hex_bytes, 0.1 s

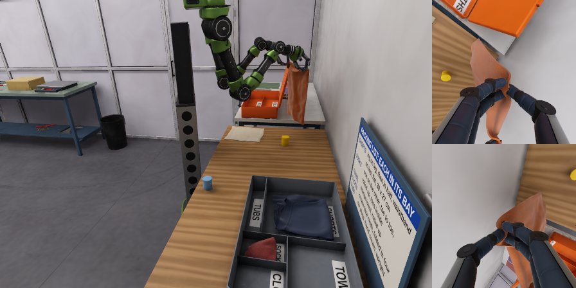R 543 336 1787, 58 78 24, -80 60 1, 0, tips 0 -6 146, 12 5 147, -12 6 146. L 473 337 1987, 60 80 2, 76 -57 31, 0, tips 0 11 145, 12 -4 147, -12 -4 147. Base. Camera 849, -2 42 91, 100 5 0

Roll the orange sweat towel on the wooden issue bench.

8107D87BD82D7FE804FFF8008008008008008008008008007E18337D17DA7EB81BFFF800800800800800800800800800800800800
